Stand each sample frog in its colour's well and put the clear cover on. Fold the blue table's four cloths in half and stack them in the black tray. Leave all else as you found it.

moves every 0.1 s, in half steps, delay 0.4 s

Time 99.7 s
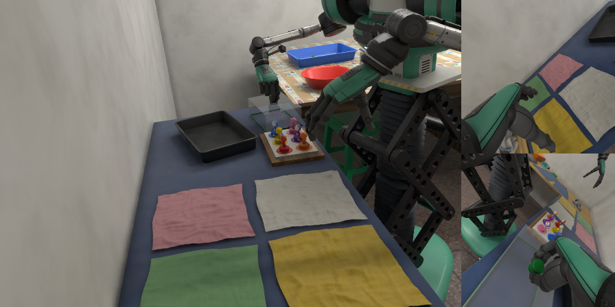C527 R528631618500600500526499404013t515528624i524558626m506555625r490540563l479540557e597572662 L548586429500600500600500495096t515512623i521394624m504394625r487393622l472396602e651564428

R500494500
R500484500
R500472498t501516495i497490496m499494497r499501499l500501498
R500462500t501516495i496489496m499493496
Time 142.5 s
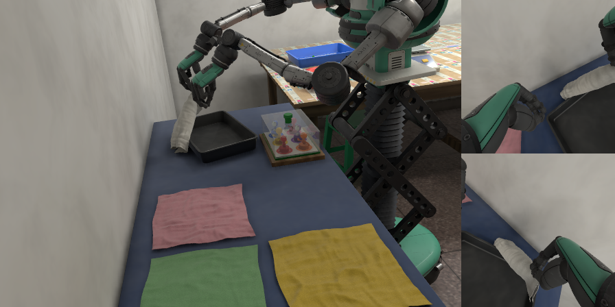C527 R452605596498600496405496468000t515537622i523543623m506545624r490543556l478541551e539545663 L469605547496600508597502525000t515459624i524450625m506451625r490459559l478459554e558584499

R501472492502490500500 L508498477500502500500
R500464490502490498500 L511498473498502500500
R500460488502488498500 L511498469498502500500
R500458488502486498500 L512498466
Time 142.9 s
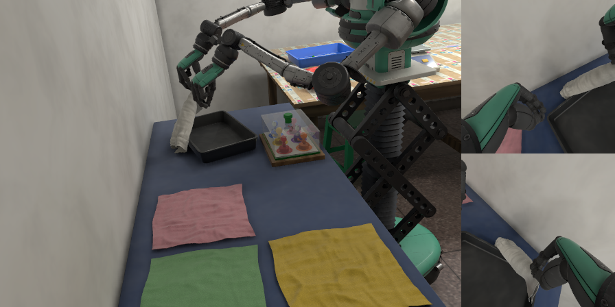C527 R452604595498600496406496466000t515537622i523543623m506545624r490543556l478541551e539545663 L469604546496600508597502524000t515458624i524450625m506450625r490458560l478459555e559584498

R502458488502486498500 L512498466500502500500
R502458486502486498500 L514496466
R503460484502486500500 L514496468498502500500
R503462482500484500500 L512498466498502500500
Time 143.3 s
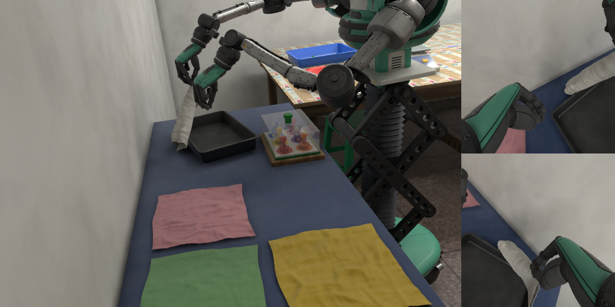C527 R452597594498600497409497460000t515537622i523543623m506545624r490543556l478541551e538543663 L471604541496600507597502523000t515458624i524450625m506450625r490458560l478459555e561585494

R505464481500484498500 L512498466498502500500
R506468479502486498500 L512498466
R508472475502486500500 L512496468498502500500
R508478477502486500500 L512498466
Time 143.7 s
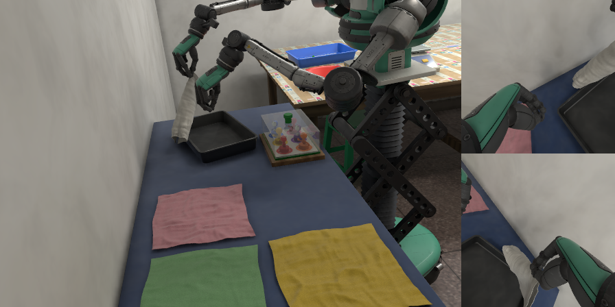C527 R453589591499600499413499451000t515537622i523543623m506545624r490543556l478541551e537540661 L473604534496600507597502522000t515458624i524450625m506450625r490458560l478459555e564585489

R508482479500486500500e497488491 L514498466500502500500
R510484479500486500500 L514498466500502500500
R510486479500486500500 L512498468498502500500
R510488475500484500500 L512498468498502500500
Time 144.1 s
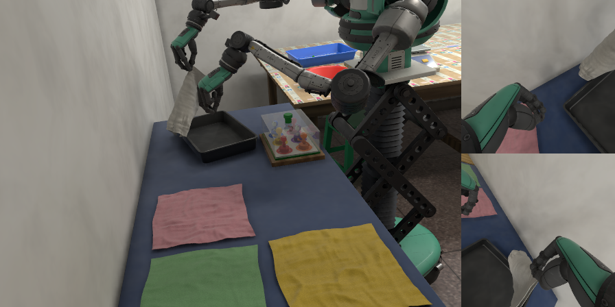C527 R454583587500600500419500442000t515537622i523543623m506545624r490543556l478541551e536539659 L475603527496600506598503521000t515458624i524450625m506450625r490458560l478459555e567586484

R510490475500484500500 L512498466
R513492474500486500500 L512498466500502500500
R515492472500486500500t504524489 L512498466500504500500
R515492470500486500500 L512498466
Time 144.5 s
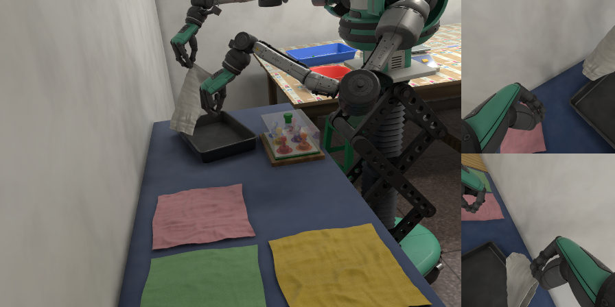C527 R455580582500600500425500434000t515537622i523543623m506545624r490543556l478541551e535537657 L478603520496600505598503520000t515458624i524450625m506450625r490458560l478459555e571585479

R513494470500486500500 L512498466500504500500e519490473
R513496470500486498500i496491494m499494494 L510500467
R515494470500484500500 L510500465500504500500
R515492470500484500500i496490494 L512500466
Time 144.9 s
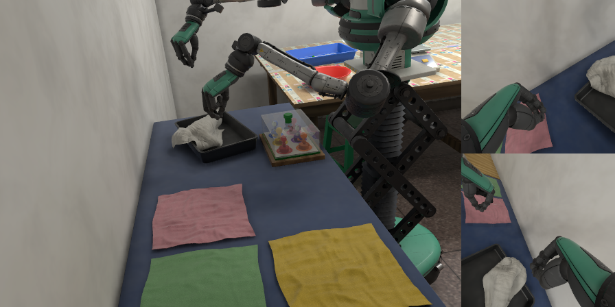C527 R458578577500600500432500427000t515539622i523544624m506541622r490543556l478541551e534537654 L480603514496600505598503518000t515458624i524450625m506450625r490458560l478459555e575585475

R515492470500486500500t502515494i497493497m500496498r499501498l500501498 L512498466500504500500
R515494470500486500500t500505498i499496498m500501500 L512500466
R513494470500486500500t499496500i500499499m499505502r500501498 L510500465500504500500
R513494472500486500500t498492502i500501501m499506503r500501500l500500501 L512500466500504500500
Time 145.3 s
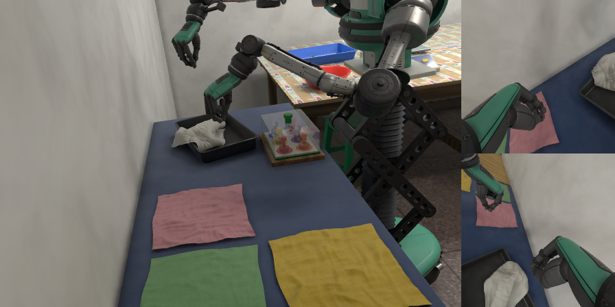C527 R460577571500600500440500420000t515541621i524546624m505543622r490543556l478541551e533537651 L482603507496600505599503516000t515458624i524450625m506450625r490458560l478459555e579583470

R513494472498486500500r500499503l501499503 L512500468
R512494476500488500500t499495501r500498504l501498504 L509498471500502500500
R510494479500490500500t500499501i500501500m500502501r500497511l501497509 L508500477500502500500
R509494483500492500500t500502501 L505500481500502500500
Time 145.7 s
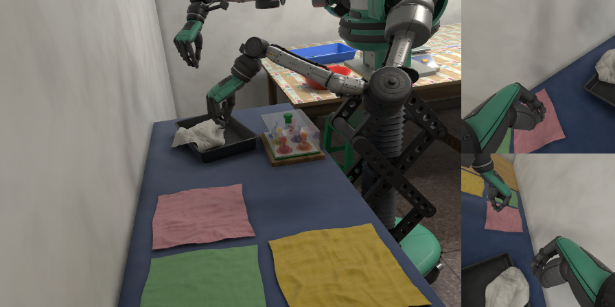C527 R463576565500600500448500414000t516541621i524548624m506545622r490544554l478542549e532538648 L484603500497600505599503513000t515458624i524450625m506450625r490458560l478459555e583582466

R506496487500494500500r500499506 L505500485500502500500
R506498491500496500500t500504500m501500500e499492496 L504498490
R503498494500496500500t500505500i501503501 L503498494
Rt500505500
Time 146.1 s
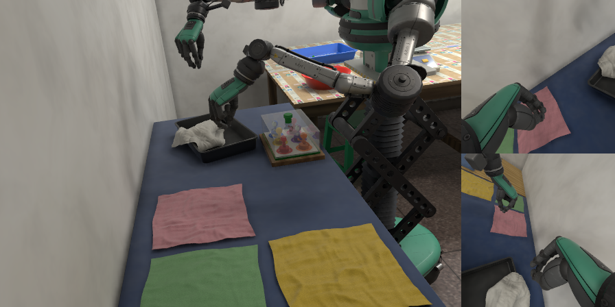C527 R466575560500600500456500410000t515534623i523549625m505550625r490541560l479540554e531538644 L486603494497600505599503511000t515458624i524450625m506450625r490458560l478459555e587581463

Rt500505500
Rt501505499i500501500m500499499 L500500500
Rt502516494i498494497m499493496r500500498l500500499
Rt501506498i500499499m500497499r500500497l501500497
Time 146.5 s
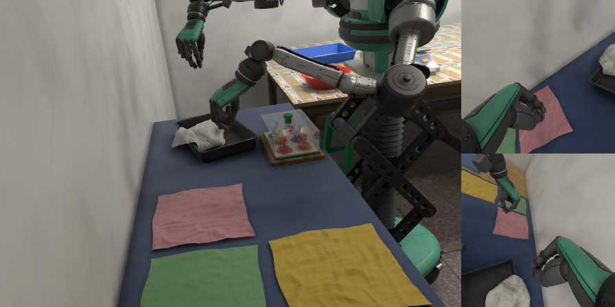C527 R467574558500600500459500409000t515537624i523548625m506551626r490540566l479539559e530537643 L487603492497600505599503510000t515458624i524450625m506450625r490458560l478459555e588581461

Rt501503499i500501500m500499500r500500497
Ri500501500r500500497l501500497
Rl500501498
Rm500499499r500501498
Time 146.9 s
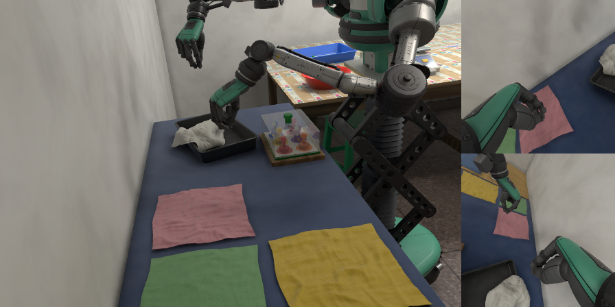C527 R467574558500600500460500409000t514541624i523548625m506550625r490540565l479539559e530537643 L487603491497600505599503510000t515458624i524450625m506450625r490458560l478459555e588580461

Ri501501500
Ri501502500
Rt500497501i502509503m500503501r500500501
Rt500481503i503532505m501513504r500497515l502497506
Rt498461501i501542503m500538504r498510545l502498528
Rt501457498i499542497m498547500r494545558l498520549
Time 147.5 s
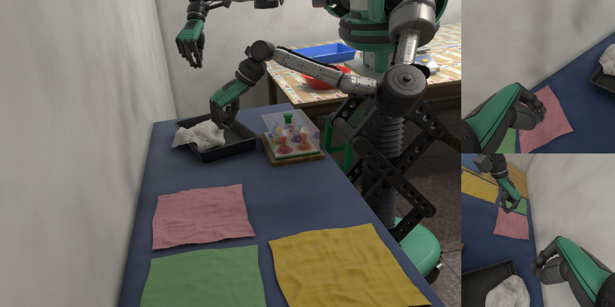C527 R467574558500600500459500409000t514539624i523547625m506549625r490541561l479540555e530537643 L487603491497600505599503510000t515458624i524450625m506450625r490458560l478459555e588580461

Rt501469496i496523497m497534498r496566540l491557542
Rt502483497i496514497r499553513l491564516
Ri498510497m499509498l496537498
Rt500498499r501508498l500514494
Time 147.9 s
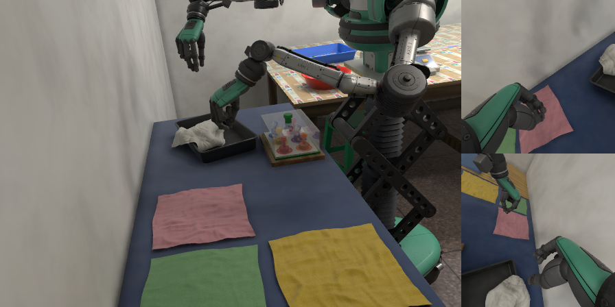C527 R467574558500600500459500409053t513512627i525583629m507577630r489542596l481535575e530537643 L487603492497600505599503510000t515458624i524450625m506450625r490458560l478459555e588580461

R500500502t500505502i500499500m500500499r501498499l501491503
R499506506500502500500t500510501i500491500m500492499r501491500l501489504
R498514514500504500500t500514501i500487501m500489500r500488500l500489503
R496524524500506500500t500512500i500489500m500489500r500488500l499490500
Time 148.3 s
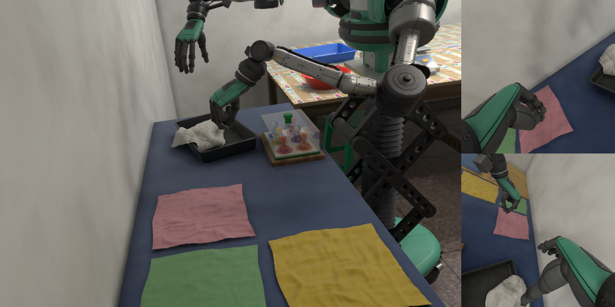C527 R466574558500600500459500409096t516488623i521603625m504603626r487605622l472599605e530537643 L487603491497600505599503510000t515458624i524450625m506450625r490458560l478459555e588580461

R495532532498508500500t500511500i500488500m500488500r500488500l499494499
R493542541498512500500t500512500i500489500m500488500r500488500l499496498
R491550551500514500500t500512500i500489500m500488500r500488500l500500499
R488558559500516500500t500510500i500489500m500488500r500488500l500497500
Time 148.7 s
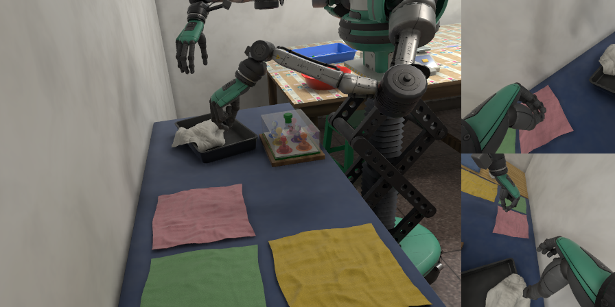C527 R466576560500600500458500409078t515501625i521593626m504595626r488594622l473583611e531537644 L487603491497600505599503510000t515458624i524450625m506450625r490458560l478459555e588580461

R487562563500516500500t500508500i500495500m500495500r500495500
R487566565500518500500t500503500i500496500m500495500r500496500e519520542
R487566565500518502500t500499500m500499500e520518540
R487566565500518502500t500506499i500494499m500496499e520520536
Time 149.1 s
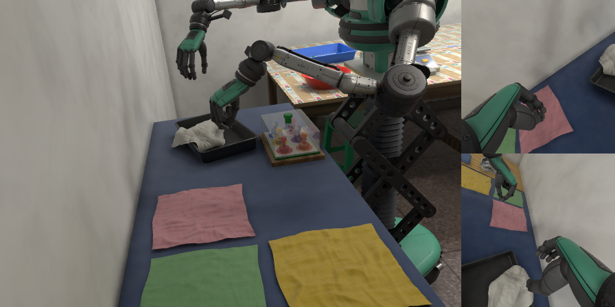C527 R465585568500600500451500413049t515515625i521578626m504580626r488579622l473578609e532541650 L487603491497600505599503510000t515458624i524450625m506450625r490458560l478459555e588580461

R488568567500518500500t500502500i500499500m500498500e521524534
R486566567500518500500t500506499i500497499m500498499e519522530
R486568567500518500500t500499500i500502500m499500500e518522525
R487566563500518502500e518520523
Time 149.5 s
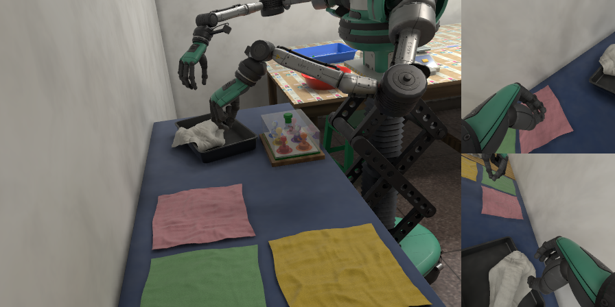C527 R462598581499600499440499420039t515519625i521572626m504574626r488573622l472575609e536545658 L487603491497600505599503510000t515458624i524450625m506450625r490458560l478459555e588580461

R487570561500518502500
R491574553500518500500
R493576543500514500500m501500500
R495574530
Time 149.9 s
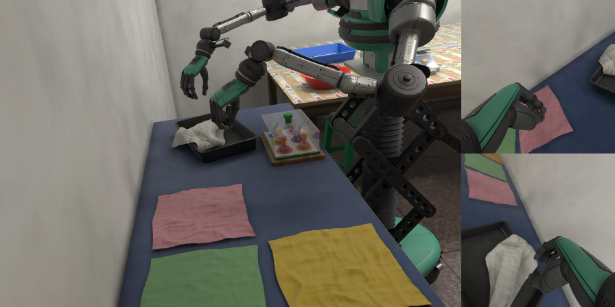C527 R459611594499600499431499428033t515523624i521571625m504572625r488573622l472575609e540550664 L487603492497600505599503510000t515458624i524450625m506450625r490458560l478459555e588580461

R497572520
R498564510
R501560506
R502550502
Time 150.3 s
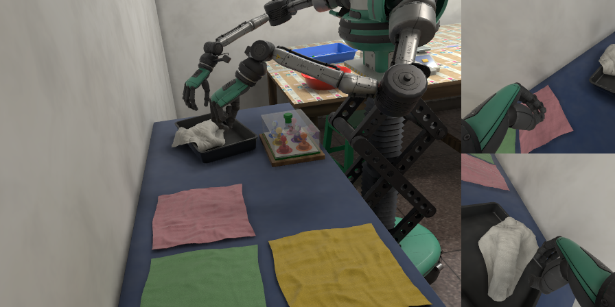C527 R457626604499600499423499436035t515522624i521572625m504572625r488573622l472575609e543555667 L487603492497600505599503510000t515458624i524450625m506450625r490458560l478459555e588580461

R502544500e496514485
R500534500
R502528498
R502520498
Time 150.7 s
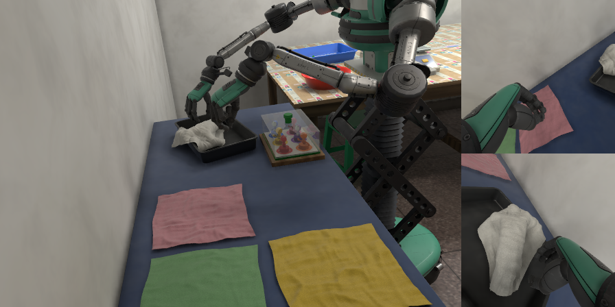C527 R457639606499600499423498436035t515522624i521572625m504572625r488573622l472575609e543561664 L487603491497600505599503510000t515458624i524450625m506450625r490458560l478459555e588580461

R502514500
hold
hold
hold
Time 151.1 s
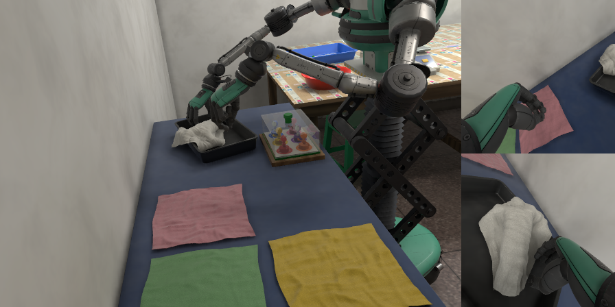C527 R457646606499600499423498436035t515522624i521572625m504572625r488573622l472575609e543564662 L487603491497600505599503510000t515458624i524450625m506450625r490458560l478459555e588580461

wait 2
R500500498
R499506492
R500512488
R500512490
R500510498
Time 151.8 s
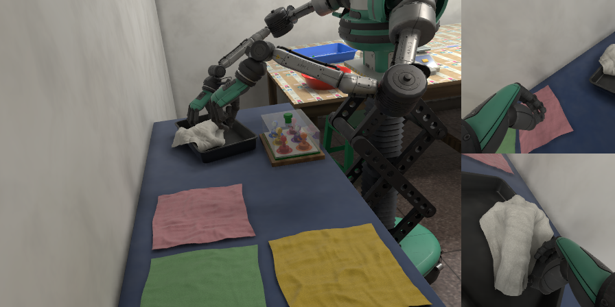C527 R457647606499600499423498436035t515522624i521572625m504572625r488573622l472575609e543565661 L487603491497600505599503510000t515458624i524450625m506450625r490458560l478459555e588580461

R500508500
R502508500
R502508500
R502510500t500499500
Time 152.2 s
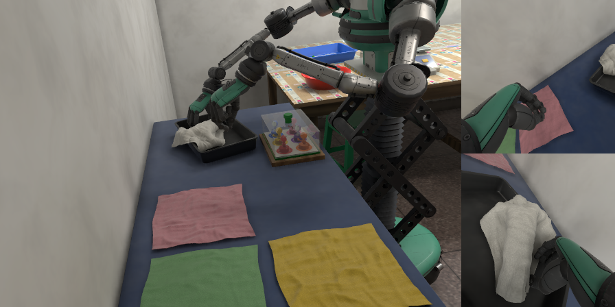C527 R457649604499600499423498436035t515522624i521572625m504572625r488573622l472575609e542566659 L487603491497600505599503510000t515458624i524450625m506450625r490458560l478459555e588580461

hold
hold
R502508502
Rt500500501
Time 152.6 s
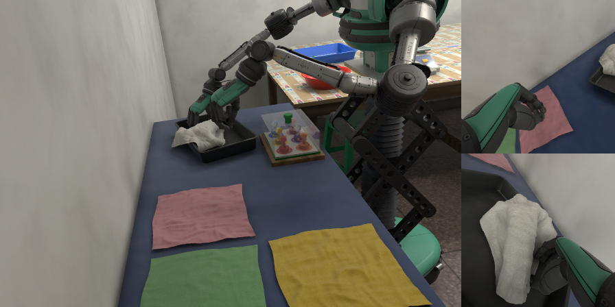C527 R457650604499600499423498436035t515522624i521572625m504572625r488573622l472575609e542567659 L487603492497600505599503510000t515458624i524450625m506450625r490458560l478459555e588580461

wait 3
Rr500499500
Rt500505500i500496500m500495500r500495500l500496500
Rr500495500
Rt500505500i500496500m500495500r500495500l500496500
Rt500505500i500496500m500495500r500495500l500495500
R500508500t500505500i500496500r500495500l500495500
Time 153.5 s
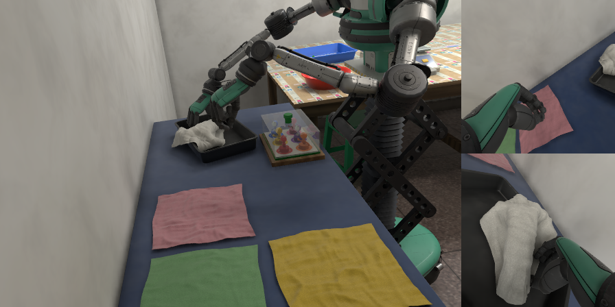C527 R457650604499600499423498436035t515522624i521572625m504572625r488573622l472575609e542567658 L487603491497600505599503510000t515458624i524450625m506450625r490458560l478459555e588580461

Rt501506500i500495500m500495500r500495500l500495500
Rt501506500i500495500m500495500r500495500l500494500
Rt501506500i500495500m500495500r500495500l500494500
R502508502t500506500i500495500m500495500r500495500l500494500
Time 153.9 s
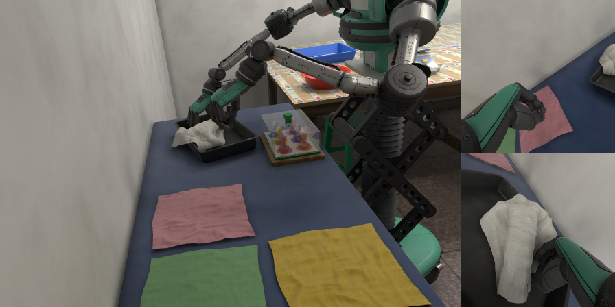C527 R457650604499600499423499436026t514525625i521567625m504566625r488566622l472570610e542567659 L487603492497600505599503510000t515458624i524450625m506450625r490458560l478459555e588580461

Rt500506500i500495500m500495500r500495500l500494500
Rt500506500i500495500m500495500r500495500l500494500
Rt500506500i500495500m500495500r500494500l501494500
Rt500507500i500495500m500495500r500494500l501494500
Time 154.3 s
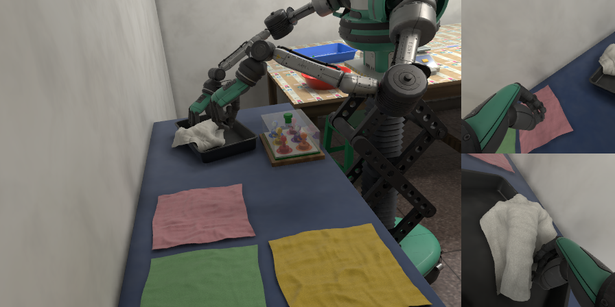C527 R457650604499600499423498436014t515531625i521561625m504559625r488559622l472562610e542567658 L487603491497600505599503510000t515458624i524450625m506450625r490458560l478459555e588580461

Rt500508500i500494500m500495500r500494500l500494499
Rt501508499i500493499m500495500
Rt501510497i499494498m500498499
Rt503525491i498486495m500493497
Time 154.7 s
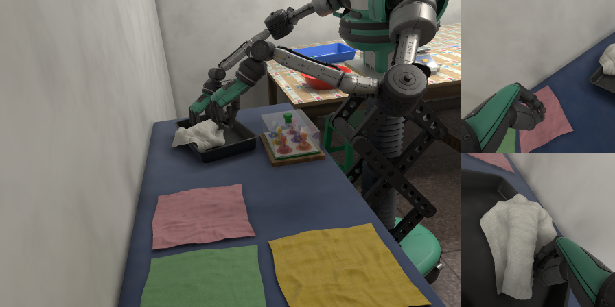C527 R457649604499600499423498436002t515537625i521555626m504553625r488553622l472555610e542567659 L487603491497600505599503510000t515458624i524450625m506450625r490458560l478459555e588580461

Rt505535484i497482492m501490495
Rt506536482i497480490m501489494
Ri496479490
hold
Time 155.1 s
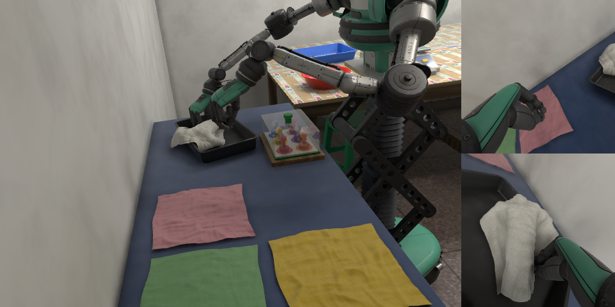C527 R457649604499600499423498436000t514542625i522550625m504549626r488547622l472549609e542567659 L487603491497600505599503510000t515458624i524450625m506450625r490458560l478459555e588580461

hold
Rt506533483
R500500500500500500500
R500498500
